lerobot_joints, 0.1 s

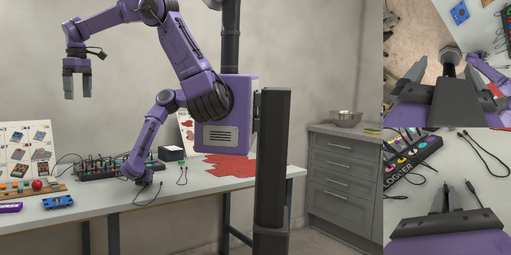R joints 85 5 41 82 -59 -121 32, 442 -223 18, 3 -85 -53, -100 -4 0, 14. L joints 156 0 15 79 22 -93 43, 537 151 429, 0 0 -100, 0 -100 0, 94. Torso joints 832. Base. Camera -127 1146 503, 26 -95 -16, -97 -26 1
{"right_j1.pos": 85.5, "right_j2.pos": 5.3, "right_j3.pos": 41.1, "right_j4.pos": 81.7, "right_j5.pos": -59.0, "right_j6.pos": -120.5, "right_j7.pos": 31.5, "right_grip.pos": 15, "left_j1.pos": 155.8, "left_j2.pos": -0.4, "left_j3.pos": 15.4, "left_j4.pos": 78.8, "left_j5.pos": 21.7, "left_j6.pos": -92.9, "left_j7.pos": 43.3, "left_grip.pos": 100, "t1.pos": 831.8, "forward.pos": 0.0, "left.pos": 0.0, "turn_left.pos": 0.0}

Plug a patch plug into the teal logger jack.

{"right_j1.pos": 85.4, "right_j2.pos": 5.2, "right_j3.pos": 41.1, "right_j4.pos": 81.6, "right_j5.pos": -58.9, "right_j6.pos": -120.5, "right_j7.pos": 31.5, "right_grip.pos": 0, "left_j1.pos": 155.8, "left_j2.pos": -0.4, "left_j3.pos": 15.4, "left_j4.pos": 78.8, "left_j5.pos": 21.7, "left_j6.pos": -92.9, "left_j7.pos": 43.3, "left_grip.pos": 100, "t1.pos": 831.8, "forward.pos": 0.0, "left.pos": 0.0, "turn_left.pos": 0.0}
